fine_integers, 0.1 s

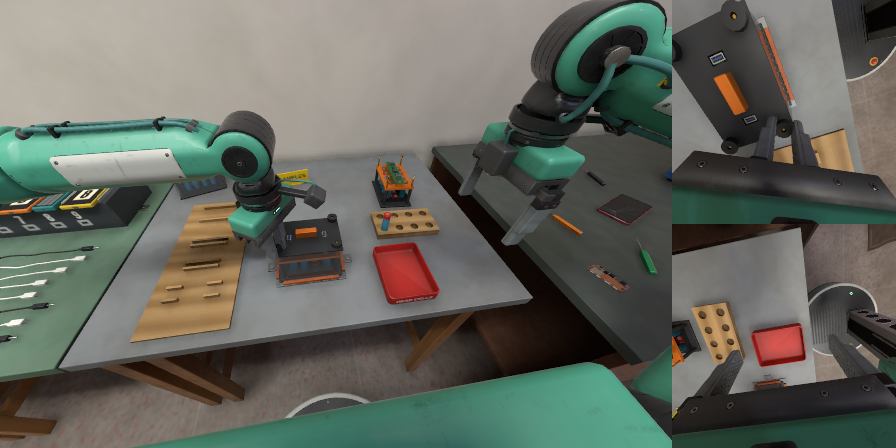R 372 -297 215, -1 0 -100, -100 0 1, 110. L 427 62 115, 1 0 -100, -85 52 -1, 20. Base. Head -8 45. Camera 135 -13 457, 70 -10 -71, -14 -99 0
37187,-29693,21509,22178,-22165,-19,11000,42673,6223,11470,-15381,27358,-83,1956,0,0,0,-1443,7793

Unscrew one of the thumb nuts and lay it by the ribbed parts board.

37187,-29658,21507,22176,-22162,-16,11000,42697,6242,11498,-21832,22532,-46,0,15,14,4,-1415,7792
